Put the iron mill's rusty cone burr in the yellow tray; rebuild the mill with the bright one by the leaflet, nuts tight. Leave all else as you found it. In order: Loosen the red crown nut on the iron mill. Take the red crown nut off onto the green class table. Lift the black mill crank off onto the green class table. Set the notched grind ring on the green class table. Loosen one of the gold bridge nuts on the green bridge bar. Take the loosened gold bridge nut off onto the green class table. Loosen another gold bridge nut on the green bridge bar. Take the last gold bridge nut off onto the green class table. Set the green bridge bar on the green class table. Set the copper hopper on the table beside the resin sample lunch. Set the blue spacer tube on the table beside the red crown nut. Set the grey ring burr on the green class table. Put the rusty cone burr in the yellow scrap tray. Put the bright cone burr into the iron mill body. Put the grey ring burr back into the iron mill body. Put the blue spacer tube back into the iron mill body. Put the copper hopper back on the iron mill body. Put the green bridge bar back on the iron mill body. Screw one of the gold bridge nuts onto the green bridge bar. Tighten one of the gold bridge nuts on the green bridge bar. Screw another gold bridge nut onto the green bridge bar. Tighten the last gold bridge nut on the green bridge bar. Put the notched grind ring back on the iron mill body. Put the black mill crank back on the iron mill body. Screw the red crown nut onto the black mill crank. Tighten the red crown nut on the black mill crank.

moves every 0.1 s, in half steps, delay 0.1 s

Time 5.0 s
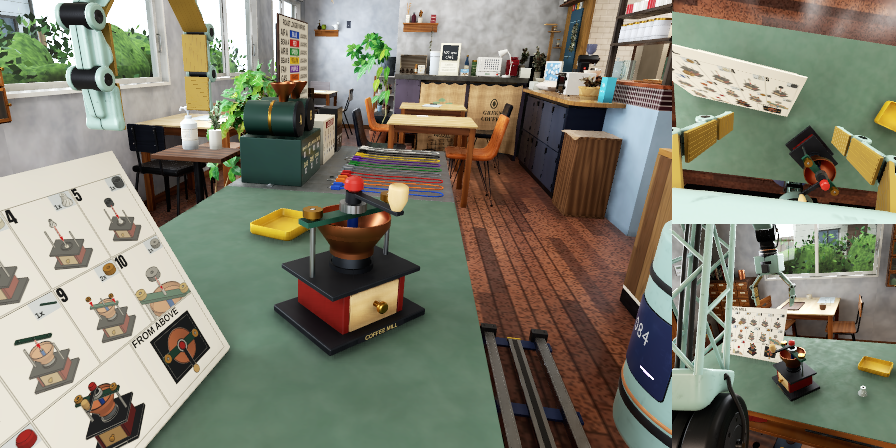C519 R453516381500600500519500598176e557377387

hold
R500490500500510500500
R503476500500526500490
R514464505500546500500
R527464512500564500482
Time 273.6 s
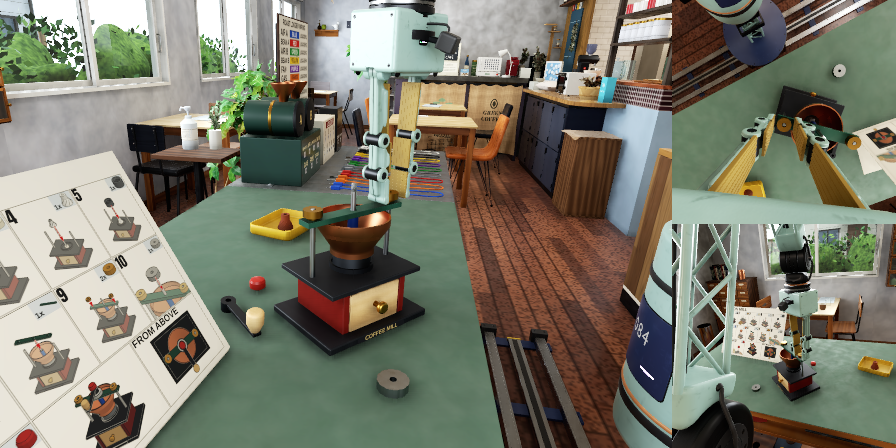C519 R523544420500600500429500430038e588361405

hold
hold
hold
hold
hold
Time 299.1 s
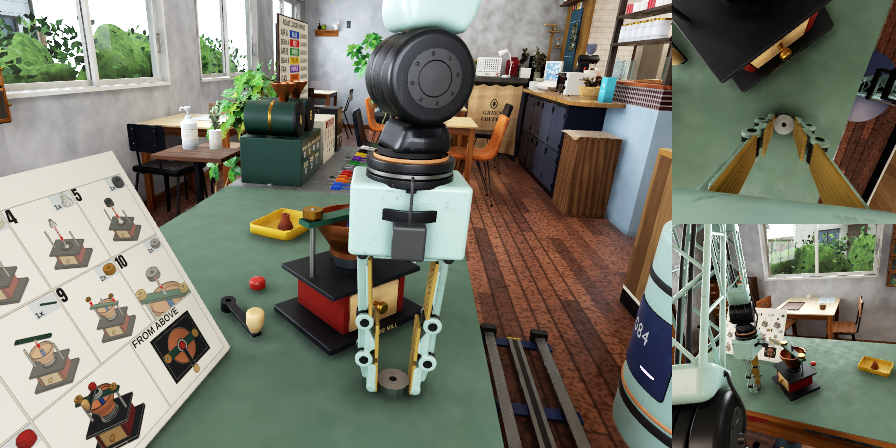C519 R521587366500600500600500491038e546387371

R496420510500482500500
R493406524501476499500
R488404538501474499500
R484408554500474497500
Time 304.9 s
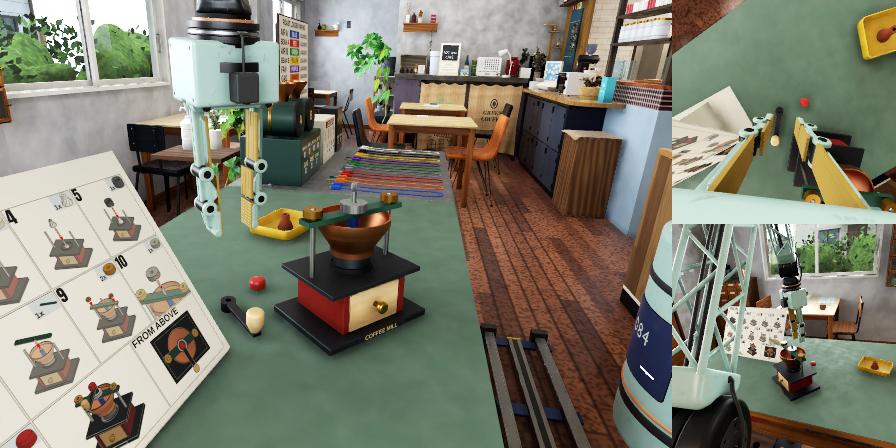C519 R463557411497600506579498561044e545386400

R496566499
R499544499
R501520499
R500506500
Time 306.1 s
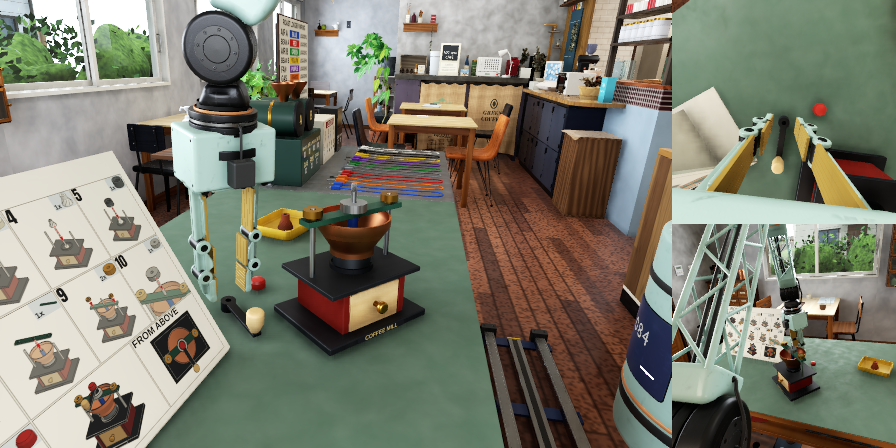C519 R461583411495600507579500561044e530400400

R500516500
hold
hold
R500500500500500500460
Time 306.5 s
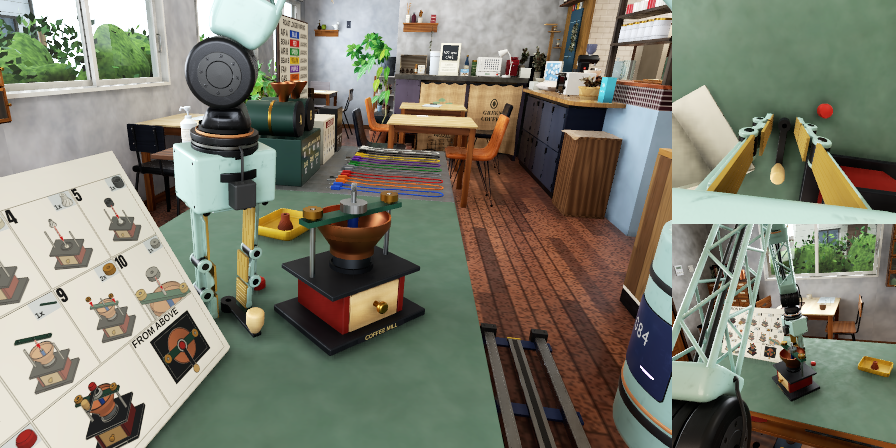C519 R461588411494600507579500561044e528403400

R500500500500500500460
R500500500500500500460
R500500500500500500460
R500500500
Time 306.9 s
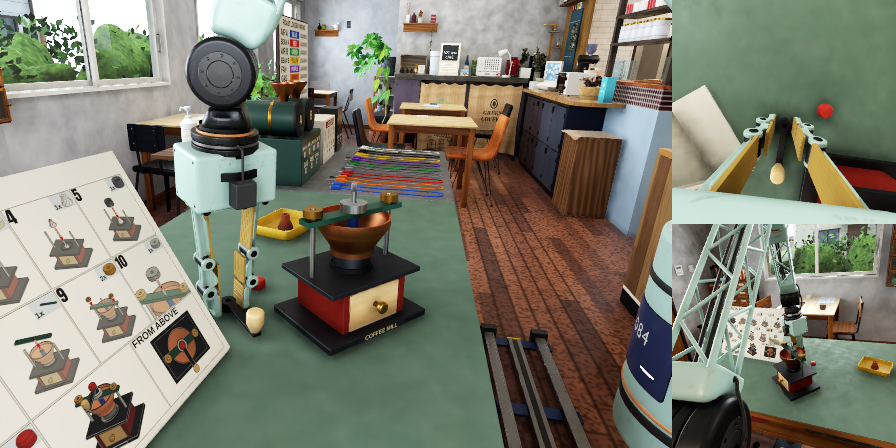C519 R461588411494600507579500561027e528403400

hold
hold
hold
R500486500
R500468500
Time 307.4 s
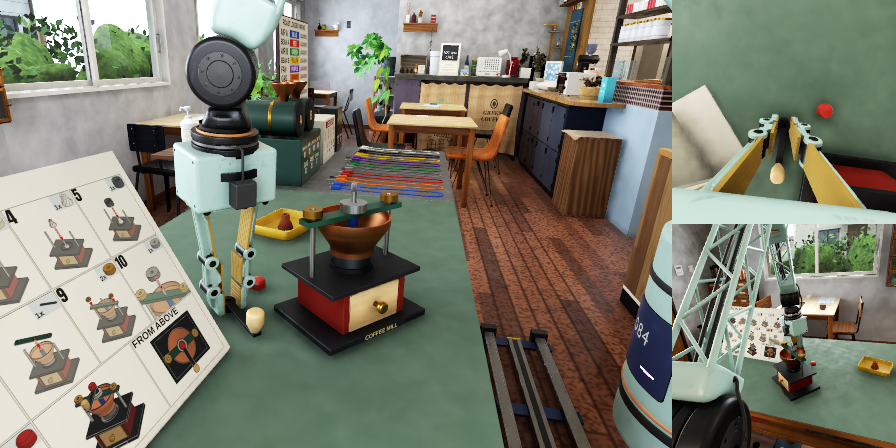C519 R461588411494600508579500561023e528403400

R503440500
R500418500
R500400500
R500396500
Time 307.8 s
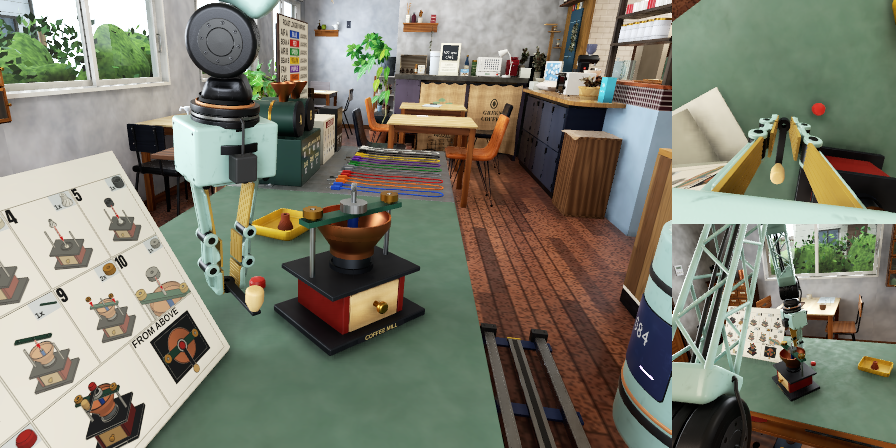C519 R461576411493599508579501561023e535396399

R504396501
R511394500
R525398499
R541406498498500496500
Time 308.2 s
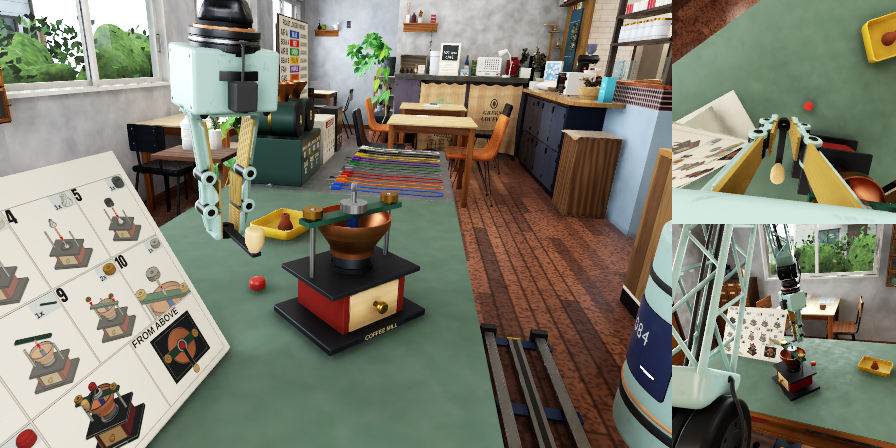C519 R462553411493599508579501561023e549383399

R559416499497500494500
R574426498496502493500
R588440498496502493500
R595452496494500492500
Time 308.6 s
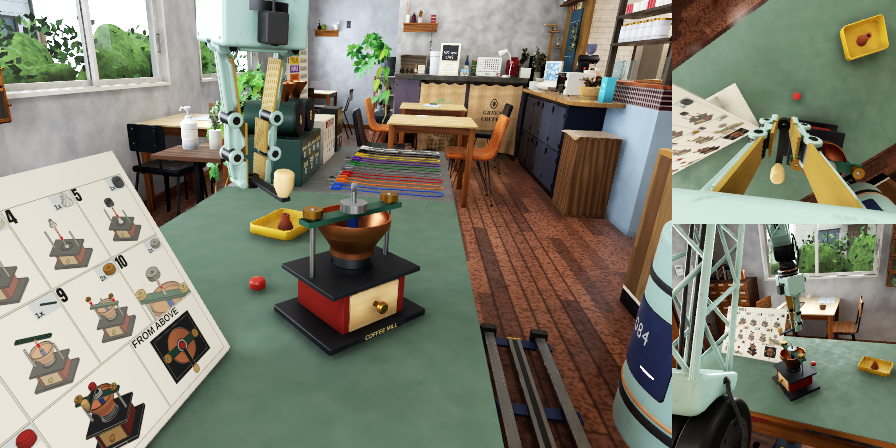C519 R474535410494600506579501561023e566371398

R600462496494500492500
R600466496494500492500
R593474498494500492500
R582484498494500492500
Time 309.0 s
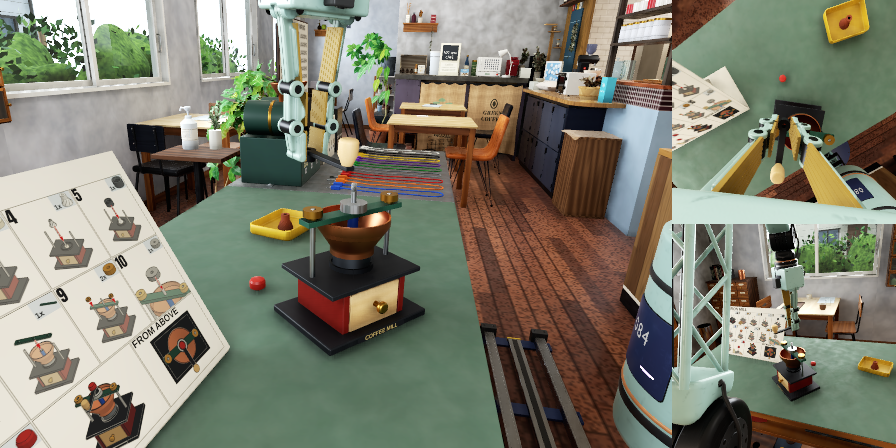C519 R495526409496600503579502561023e585362398

R558510497
R537534499498500493500
R514542500
R503534500
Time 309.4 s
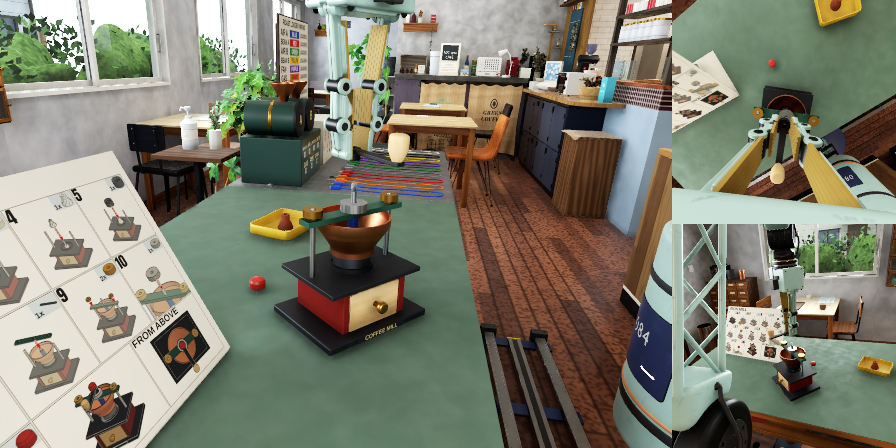C519 R508527409499600500579501561023e592359399

R500518500
hold
R503498500
hold
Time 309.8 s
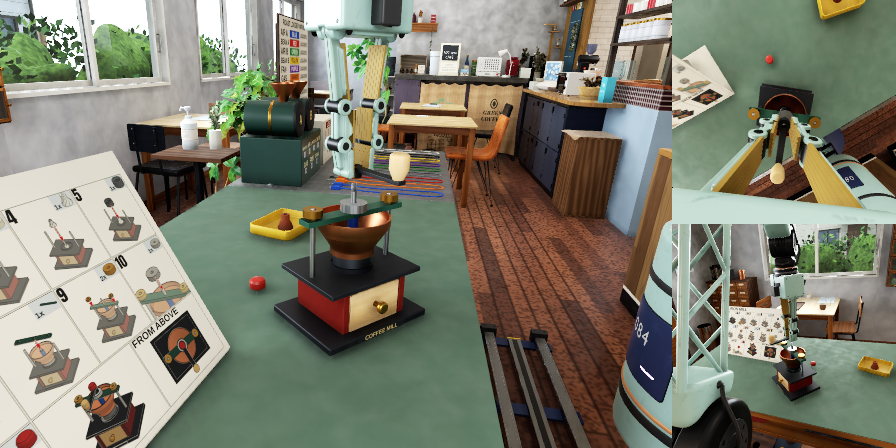C519 R509532409500600500579500561023e588361399

hold
R501504501
R501510501
R500514500
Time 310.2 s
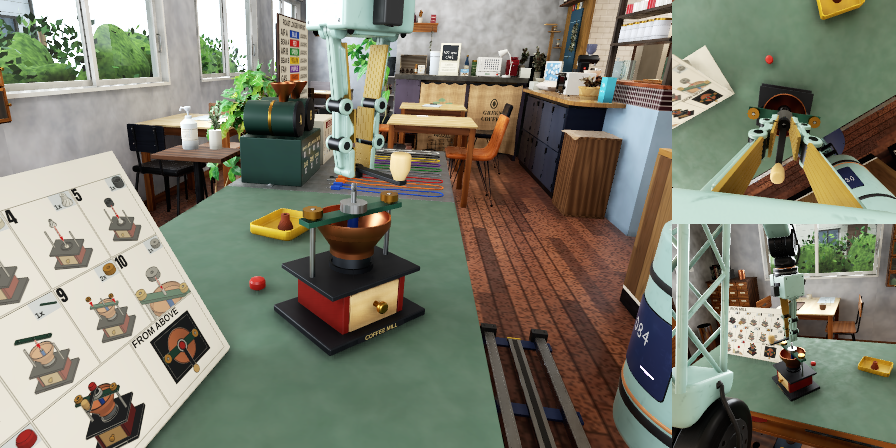C519 R509532409500600500579500561023e588361399

R500516500
R500524500
R500530500
R500530500
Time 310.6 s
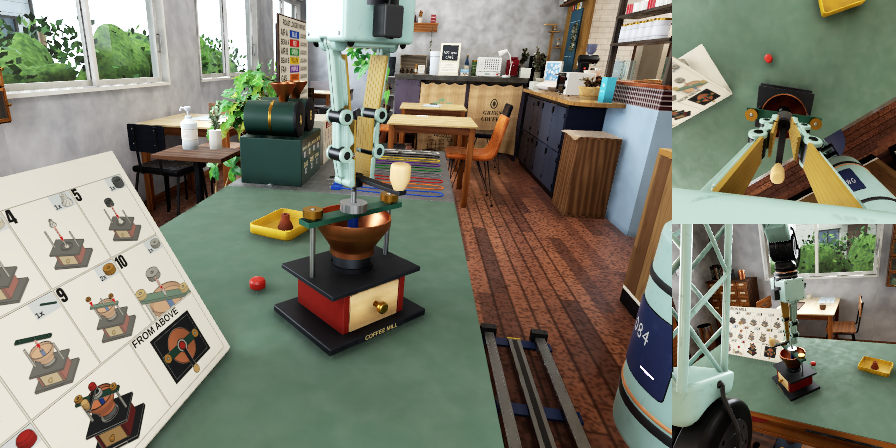C519 R509536409500600500579500561023e585362399

R500524500
hold
R500504500
hold
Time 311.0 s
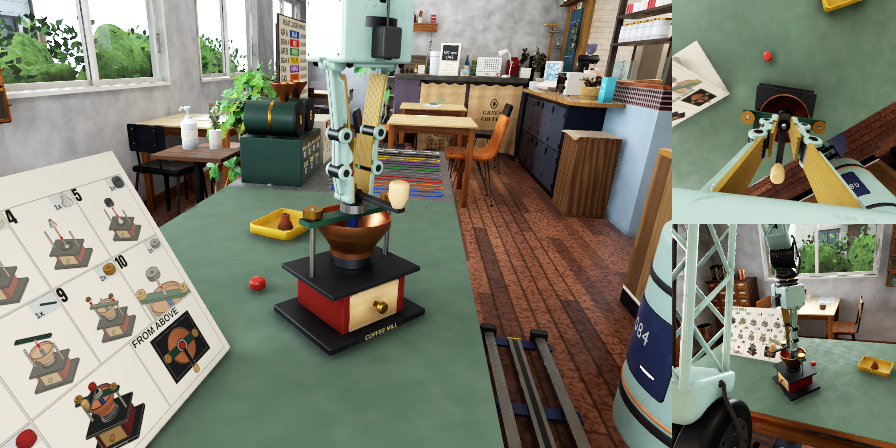C519 R509541409500600500579500561023e581364400

hold
R500500500500500500521
hold
hold
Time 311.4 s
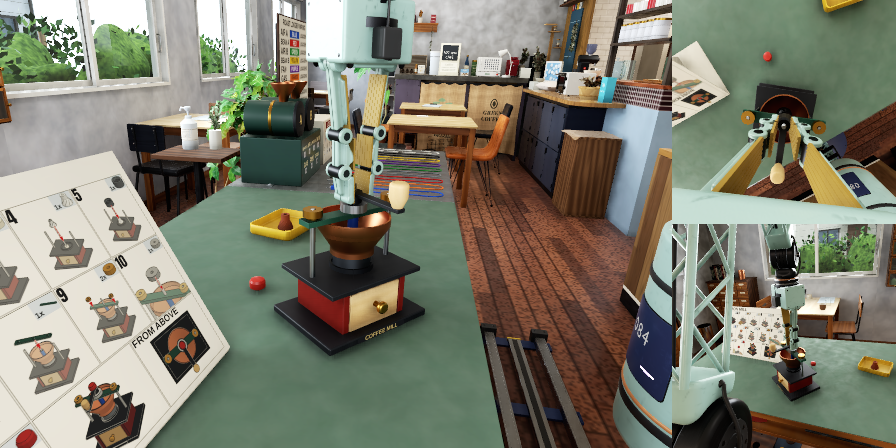C519 R509541409500600500579500561023e581364400

hold
hold
hold
R500498500
R500484500
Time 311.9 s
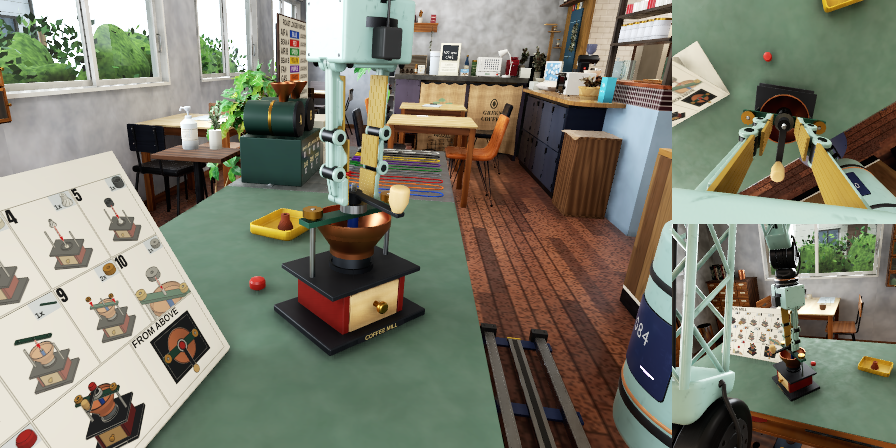C519 R509541409500600500579500561044e581364400

R500470500
R499460501500490500500
R490464504499480499500
R472484515499468499500
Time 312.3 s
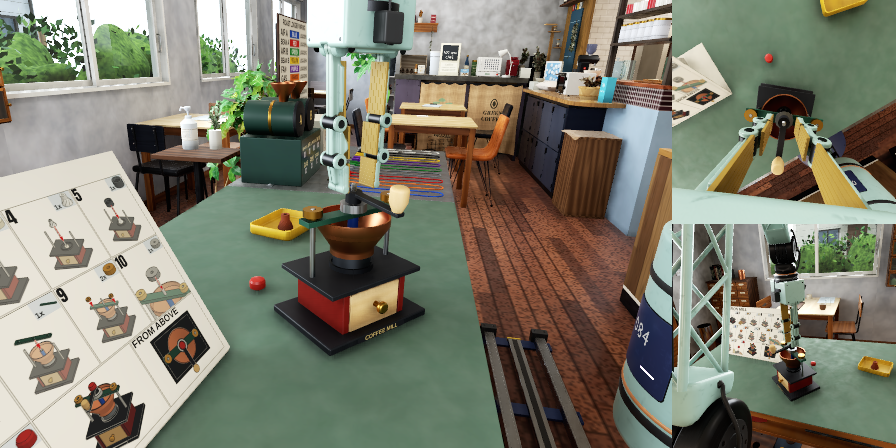C519 R509536409500600500577500563044e586362399

R451510525500456500500
R429532534500444500500
R417540540500434500500
R411544545501430501500
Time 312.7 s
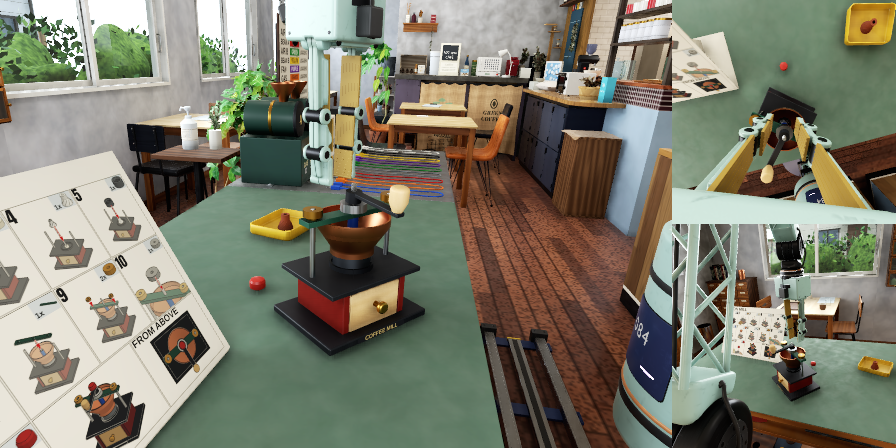C519 R499536414500600499554500584044e579365402

R409544546501428501500
R415550543502426504500
R420562540502424504500
R439574533503424506500
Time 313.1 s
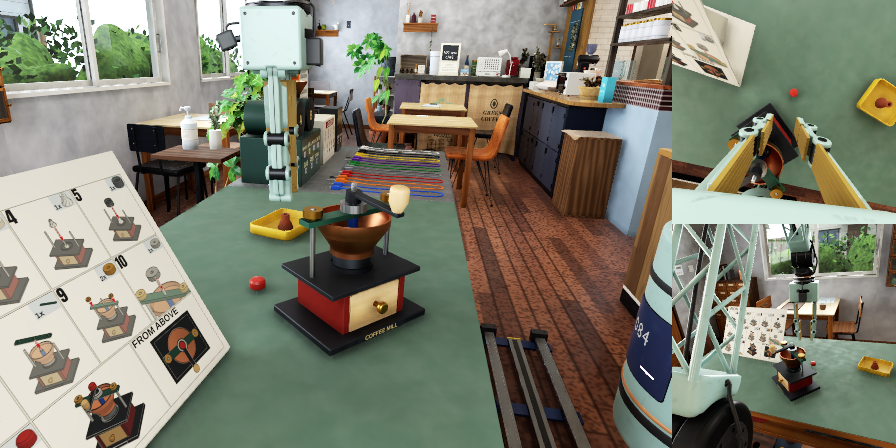C519 R480546423502600499502501600044e559377409

R452586524503424506500
R473586513500434506500
R486574506500448506500
R494556503503468506500
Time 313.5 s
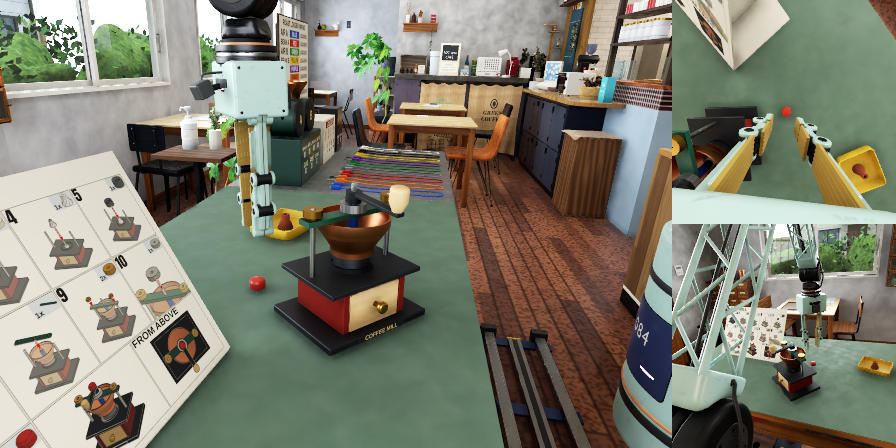C519 R470563429502600499450502586044e544389414

R499538499503488506500
R501520499502498504500
hold
hold
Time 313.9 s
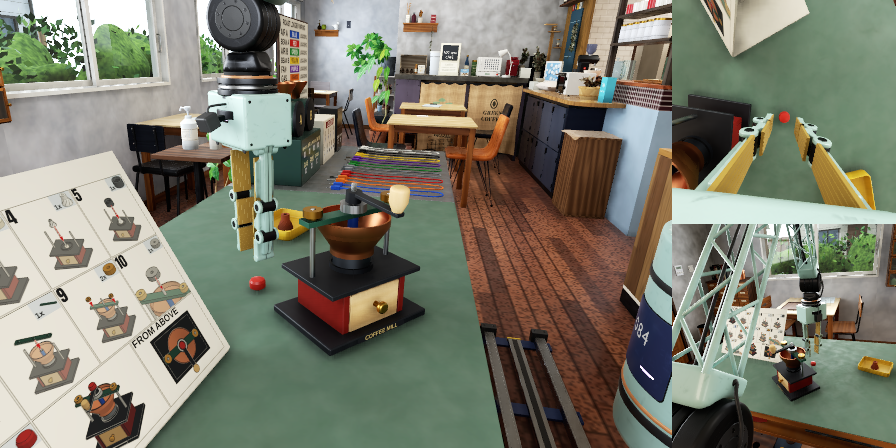C519 R469572429500600500437500578044e539394415

R500500500500500500500
hold
hold
R500514500
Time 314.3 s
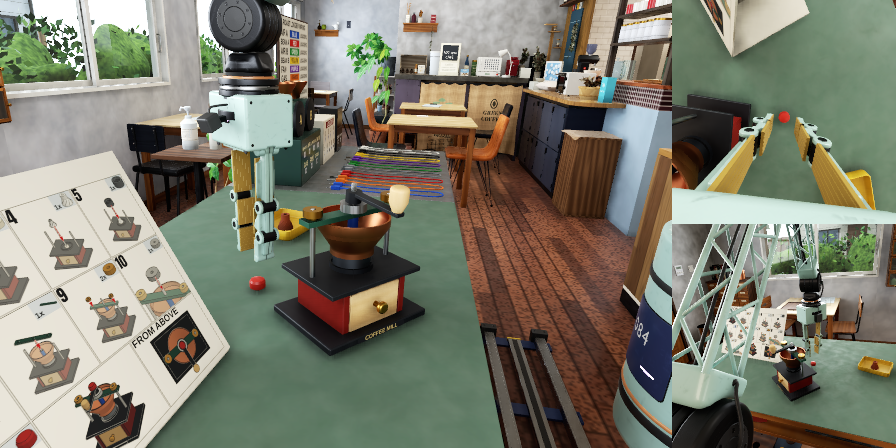C519 R469572429500600500437500578044e539393415

R500534500
R499556501
R500564500
R500556500
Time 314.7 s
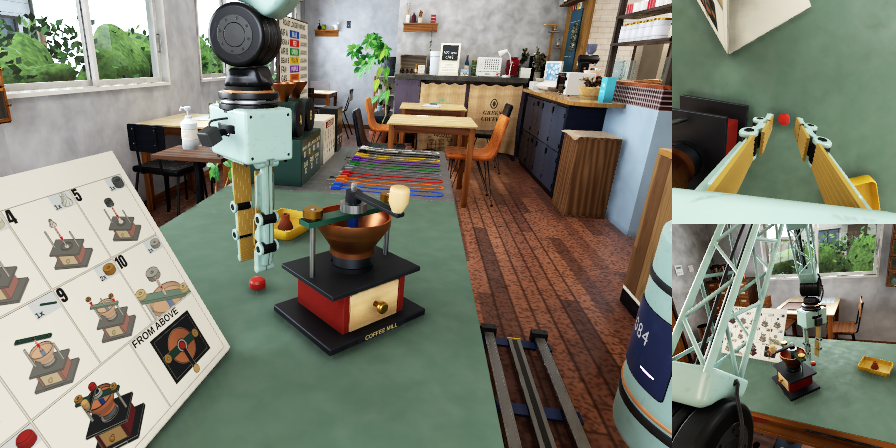C519 R469579429501600500437500578044e535397415

R500538500
R500516500
hold
hold
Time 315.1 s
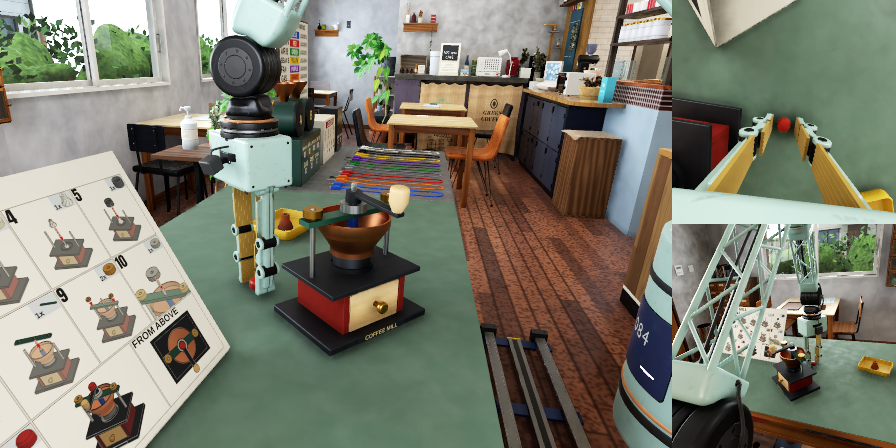C519 R469588429500600500437500578044e530403416

R500500500500500500460
R500502500500500500460
R500500500500500500460
R500500500
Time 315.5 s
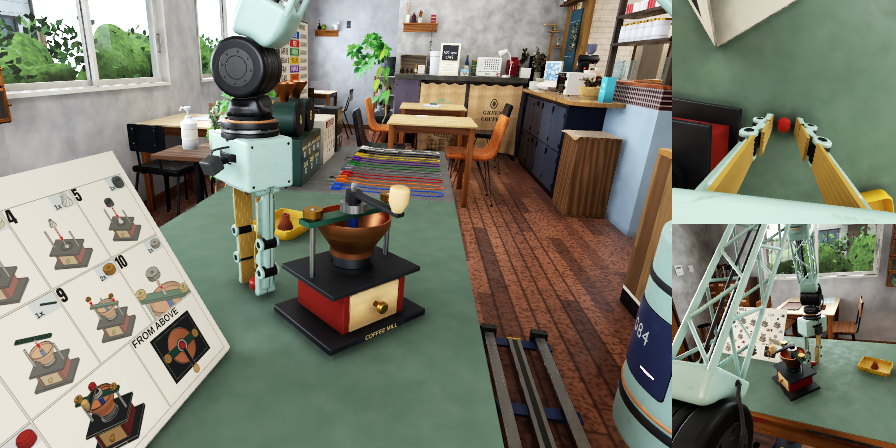C519 R469588429500600500437500578044e530403416

R500500500500500500466
hold
hold
hold
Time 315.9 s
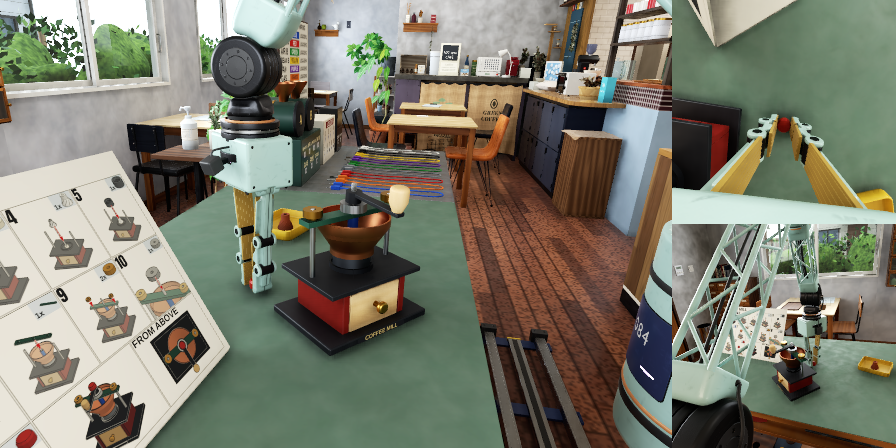C519 R469587429500600500437500578025e530403416

R500488500
R500472500500496500500
R500454500500482500500
R500440500500464500500
R506420497500448500500
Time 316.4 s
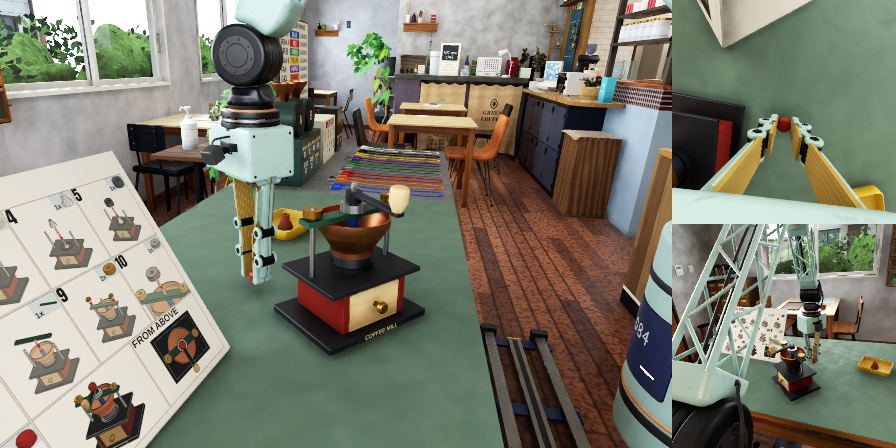C519 R469582429500600500433500574025e534399416

R511406494499436499500
R521402490500432497500
R528406485500430497500
R539410479500428497500
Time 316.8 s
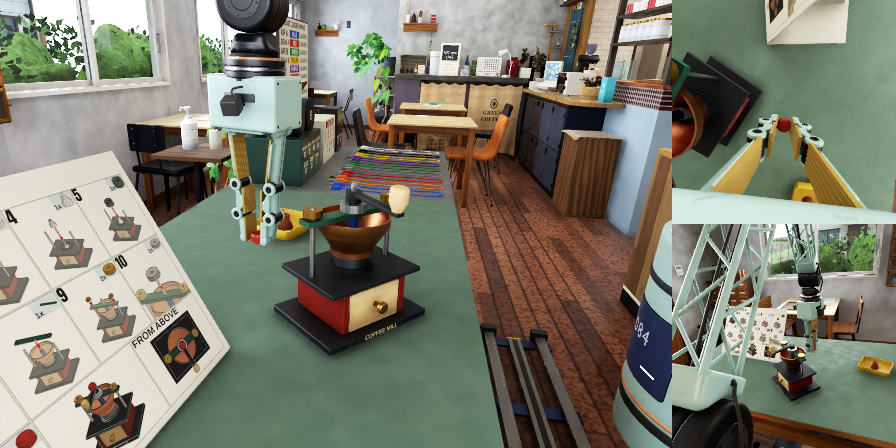C519 R472563428499600500407499537025e546387413

R549414475500428497500
R557422472500428497500
R566428469500430494500
R569434466500432494500
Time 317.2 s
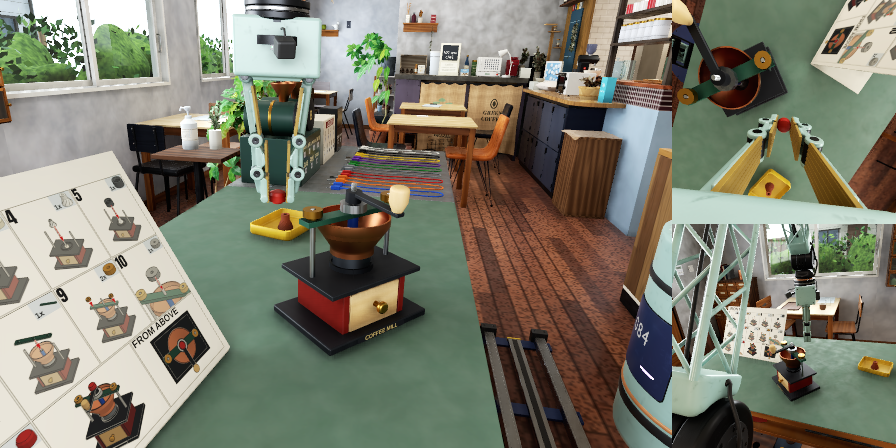C519 R482544423498600501401498484025e563374408

R571438463498434496500
R575440461498436496500
R574444463498436496500
R563458469500442494500
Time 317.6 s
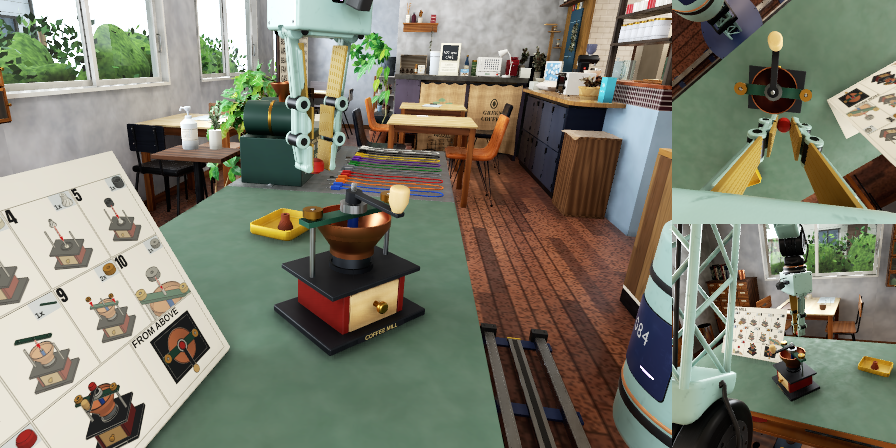C519 R497530415498600501422499438025e582363402

R550476473498446493500
R532506484497452494500
R518530492498458496500
R506540497499474499500
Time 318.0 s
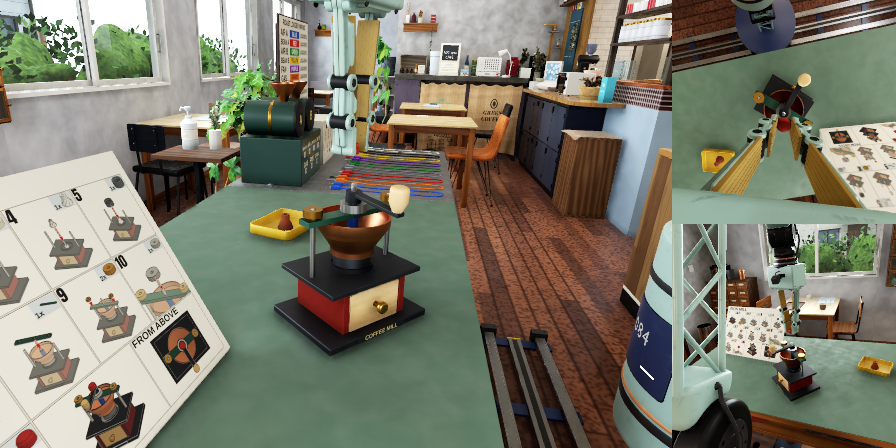C519 R508525409499600501453500411025e593359399

R503532497499490499500
R503516500
R500504500
hold
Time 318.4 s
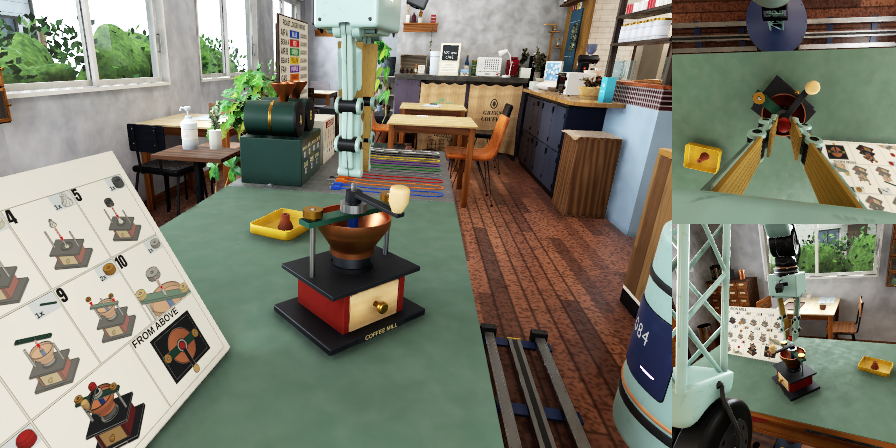C519 R509532409500600500465500406025e589361399

R500500500
hold
R503506500
R504510501
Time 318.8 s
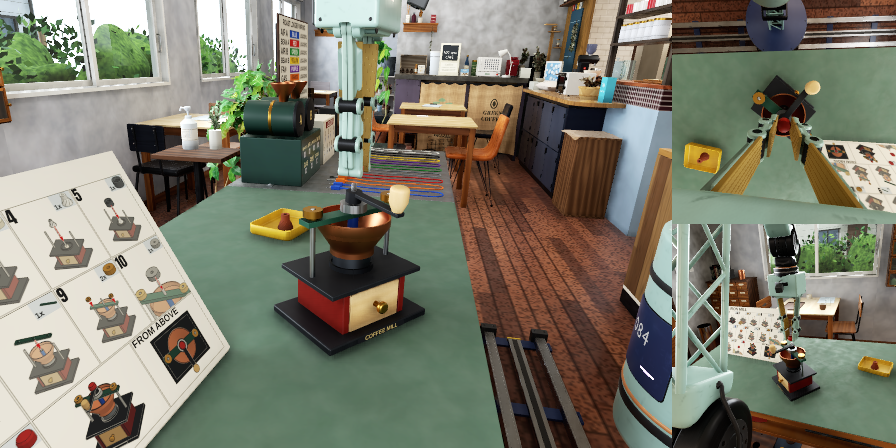C519 R509531409500600500464500407025e589360399

R501514501
R500516500
R500518500
R500516500501506501500
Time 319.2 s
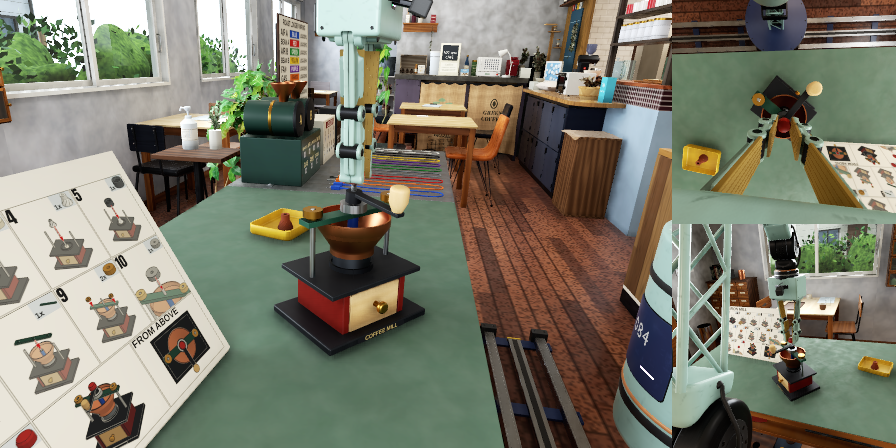C519 R509534409500600500464500407025e587361400

R500510500501534501500
R500506500500564500500
R500506500499580499500
R501506501500582500500
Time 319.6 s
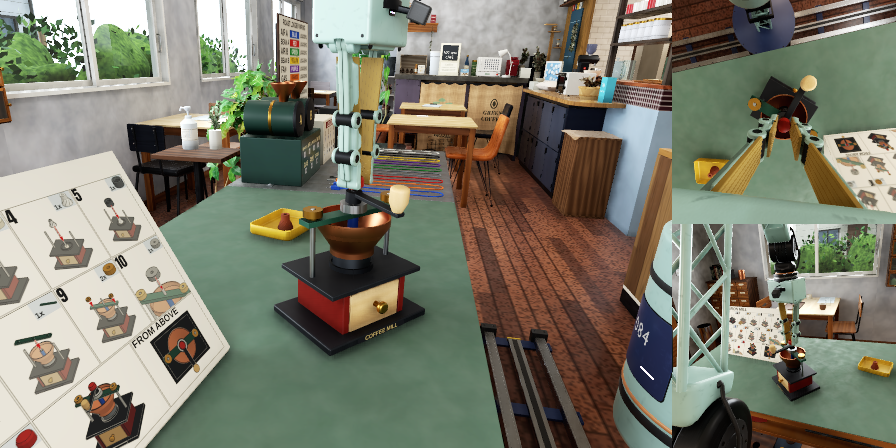C519 R509536409500600500443500418025e586362399

R501506501500582500500
R501506501499582499500
R501506501499582499500
R503506503500582500500
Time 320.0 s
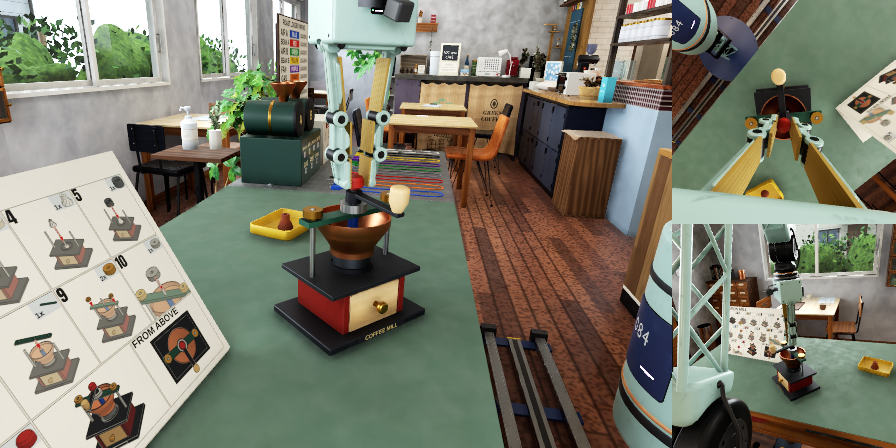C519 R509536409500600500406500466025e586362399

R503506503500582500500
R503504503500582500500
R504504501500582500500
R504504501500582500500
